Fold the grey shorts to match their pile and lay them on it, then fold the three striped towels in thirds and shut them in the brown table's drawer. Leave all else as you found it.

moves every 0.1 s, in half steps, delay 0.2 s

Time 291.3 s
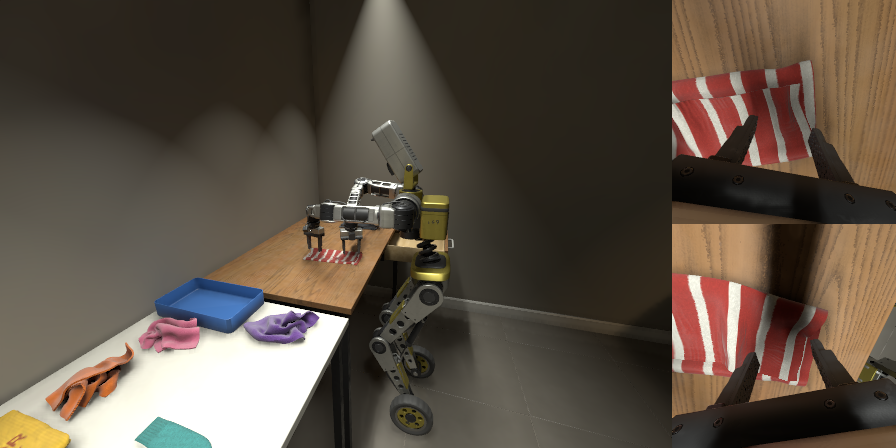C518 R516648587500600500600500510064e535571652 L467648602500600500422500563064e492579535

R501498504500464500500 L501498504500536500500
R501498502500464500500 L501500504500536500500
R499498502500466500500 L501500504500536500500
R499500502500466500500 L501498504500536500500
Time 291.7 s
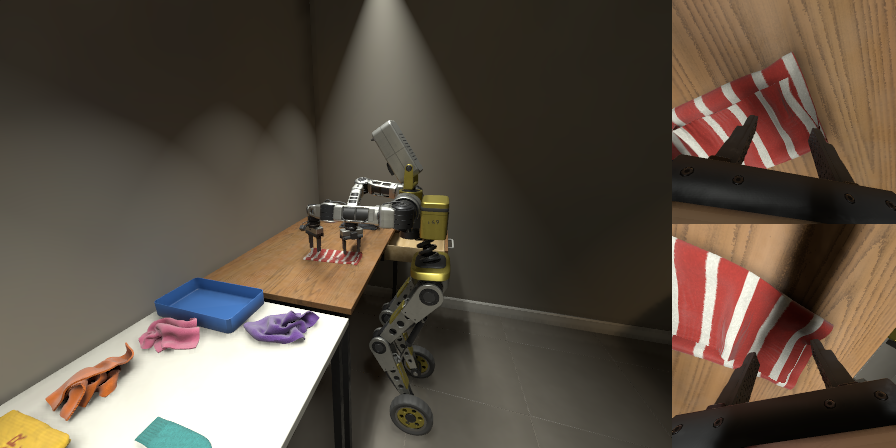C518 R516647587500600500593500536064e536571653 L467647602500600500442500582064e492579536

R501500502500464500500e499496498 L501498502500534500500
R501500502500464500500 L501500502500534500500
R500500500500466500500 L501500502502536499500
R501500502500466500500 L501500502500536500500
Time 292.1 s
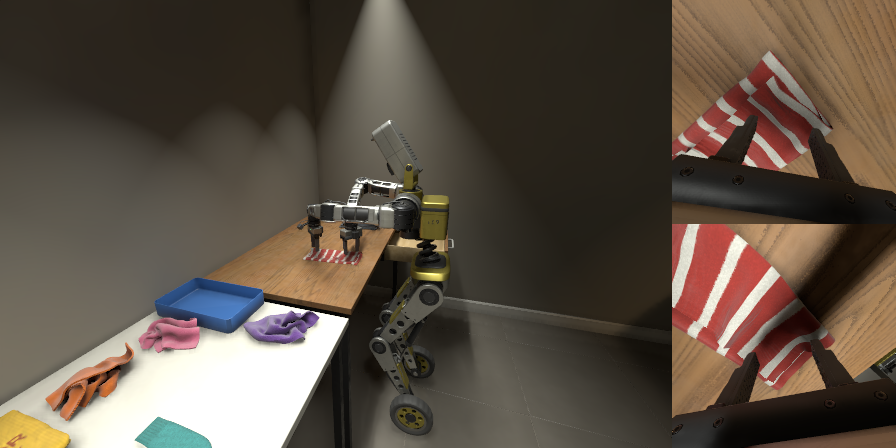C518 R516647588500600500580500560064e536570653 L468647603500600500466500594064e492579536

R501500502500464500500 L500500500500536500500
R500500500500464500500 L502500501500536500500
R500500500500466500500 L500500500500534500500
R500500500500466500500 L500500500500534500500
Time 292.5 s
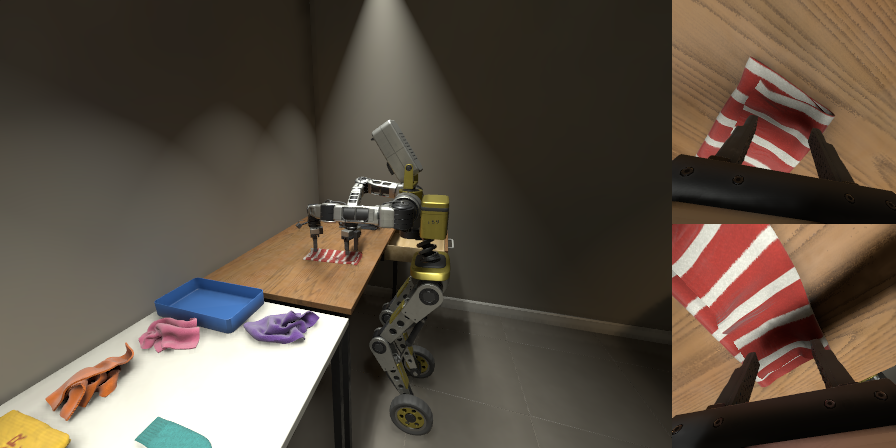C518 R516647588500600500561500579064e536570654 L468647603500600500493500600064e492579536

R500506500500470500500 L500506500500530500500
R500516500500478500500 L500516500500524500500
R500528500500488500500 L500528500
R500534500 L500536500
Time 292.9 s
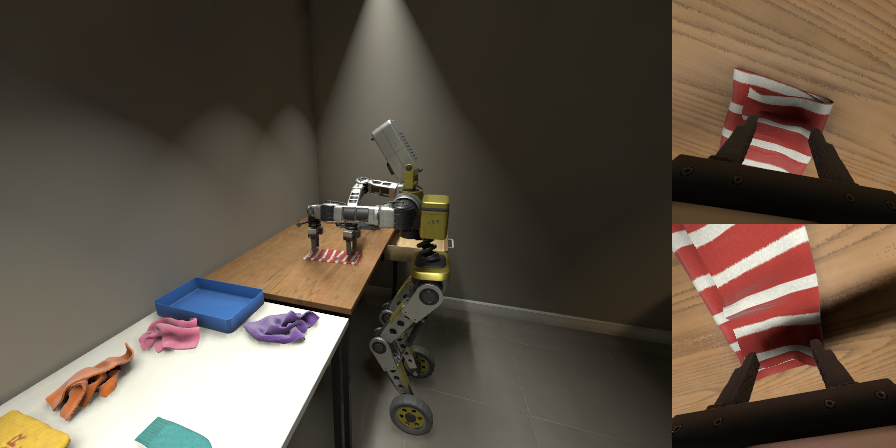C518 R516647588500600500539500592064e536571654 L468647603500600500519500598064e492580536

R500524500 L500524500500500500500
L500508500
hold
hold
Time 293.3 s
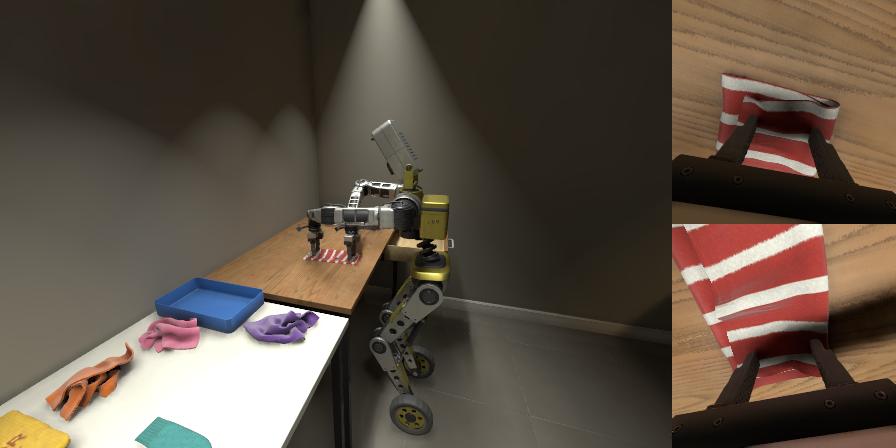C518 R516653588500600500534500594064e536574653 L468653603500600500524500597064e493583537

hold
R500502500 L500502500
R500504500 L500506500
R500506500 L500508500
R500506500 L500508500
R500508500 L500506500
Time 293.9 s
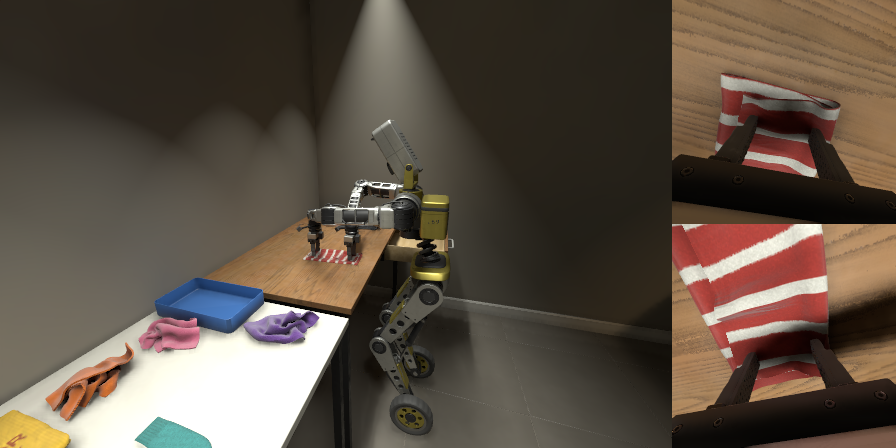C518 R516654588500600500534500594064e536574653 L468654603500600500524500597064e493583537

R500508500 L500504500
L500504500
hold
hold
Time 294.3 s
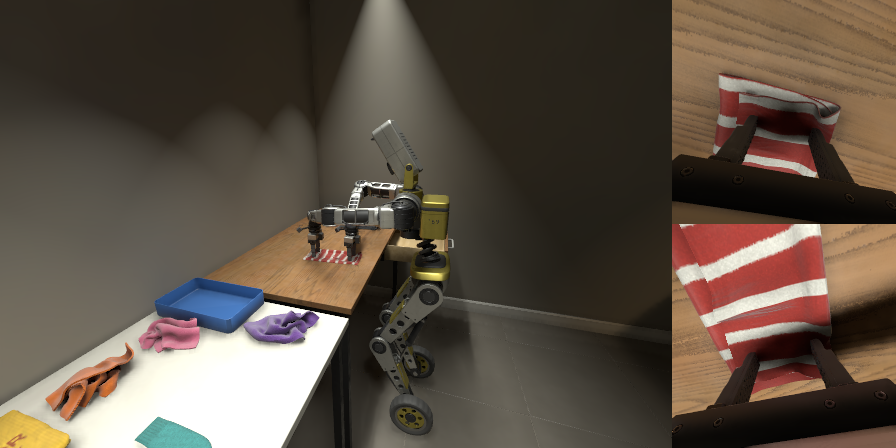C518 R516655588500600501534500594064e535575653 L468655603500600500524500597064e493584537

hold
L500504500
R500506500 L500506500
hold
L500506500
R501508502498500499497 L500508500
R501508502498500499496
hold
R500506500498500501503
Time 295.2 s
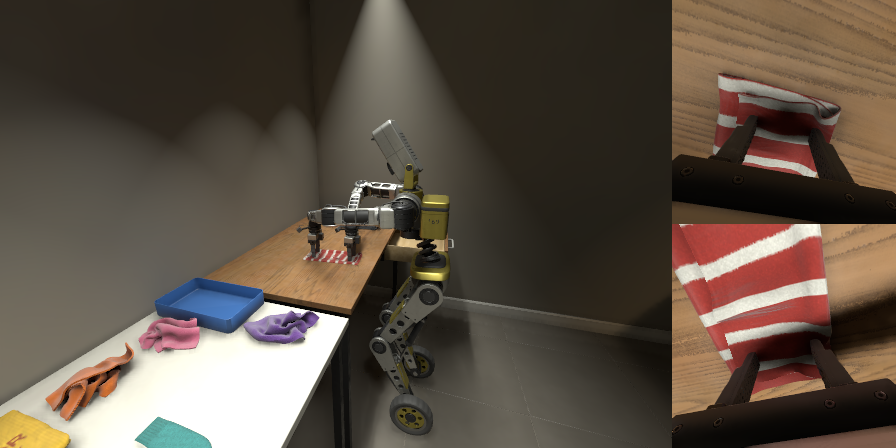C518 R516655588500600501534499594062e535575653 L468655603500600501524499597064e493584537

hold
hold
hold
hold
